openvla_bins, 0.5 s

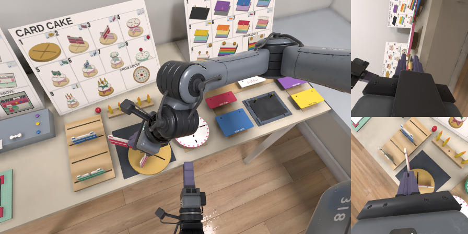R -116 70 561, -57 30 76, 22 -84 50, 3. L 40 160 637, -2 -86 51, -5 51 86, 20. Base. Camera 646, 5 -50 -86

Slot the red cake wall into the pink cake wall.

170 135 140 127 146 160 1 128 128 128 128 128 128 54 128 128 128
